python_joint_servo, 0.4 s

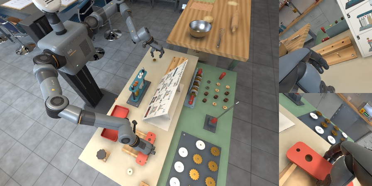R joints 73 54 -94 63 76 -32 40, 760 -331 24, 0 0 -100, 100 -1 0, 51, tips 17 15 123, 27 82 125, 6 82 124, -13 40 61. L joints 60 95 -74 125 49 -60 84, 564 342 132, 0 0 -100, -93 -38 0, 43, tips 17 -17 123, 26 -77 125, 6 -76 124, -13 -40 66. Torso joints 609. Base. Camera 816 -445 857, -27 46 -85, 90 43 -5
right.servo_j([1.275, 0.946, -1.644, 1.107, 1.320, -0.553, 0.693])
right.gripper.move(0.051)
right.move_thumb(0.017, 0.015, 0.123)
right.move_index(0.027, 0.082, 0.125)
right.move_middle(0.006, 0.082, 0.124)
right.move_ring(-0.013, 0.040, 0.061)
left.servo_j([1.040, 1.656, -1.293, 2.184, 0.863, -1.052, 1.463])
left.gripper.move(0.043)
left.move_thumb(0.017, -0.017, 0.123)
left.move_index(0.026, -0.077, 0.125)
left.move_middle(0.006, -0.076, 0.124)
left.move_ring(-0.013, -0.040, 0.066)
torso.move(0.609)
base.move(0.000, 0.000, 0.000)

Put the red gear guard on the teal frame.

right.servo_j([1.284, 0.961, -1.641, 1.129, 1.315, -0.564, 0.700])
right.gripper.move(0.036)
right.move_thumb(0.018, 0.032, 0.120)
right.move_index(0.026, 0.074, 0.124)
right.move_middle(0.006, 0.070, 0.123)
right.move_ring(-0.013, 0.041, 0.058)
left.servo_j([1.039, 1.658, -1.293, 2.185, 0.863, -1.051, 1.464])
left.move_middle(0.006, -0.077, 0.124)
left.move_ring(-0.013, -0.041, 0.066)
